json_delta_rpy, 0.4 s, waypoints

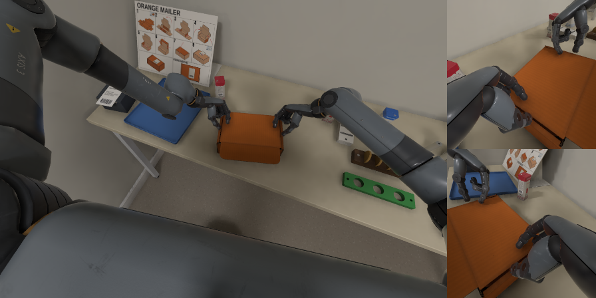R 571 -114 98, -38 31 -87, 77 62 -12, 15, tips 17 25 124, 26 70 125, 6 44 74, -13 41 66. L 548 112 98, -31 -38 -87, -88 47 11, 12, tips 17 -28 124, 25 -69 125, 6 -44 74, -13 -40 66. Base. Camera 116 13 671, 49 10 -87, 21 -98 0

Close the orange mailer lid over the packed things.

{"right": {"position": {"x": -0.1, "y": 0.5, "z": 0.4}, "rotation": {"roll": -0.1, "pitch": -0.2, "yaw": 0.0}, "grip": 0.26, "thumb": {"thumb_x": 0.1, "thumb_y": -6.9, "thumb_z": -0.6}, "index": {"index_x": 1.1, "index_y": 6.7, "index_z": 1.0}, "middle": {"middle_x": 0.0, "middle_y": 0.0, "middle_z": 1.9}, "ring": {"ring_x": 0.0, "ring_y": 0.0, "ring_z": 0.5}}, "left": {"position": {"x": -1.0, "y": 1.5, "z": -0.6}, "rotation": {"roll": 0.3, "pitch": 0.4, "yaw": -0.2}, "grip": 0.27, "thumb": {"thumb_x": -0.2, "thumb_y": 10.1, "thumb_z": 0.0}, "index": {"index_x": 0.4, "index_y": -8.5, "index_z": -0.8}, "middle": {"middle_x": 0.0, "middle_y": -0.1, "middle_z": -0.4}}}
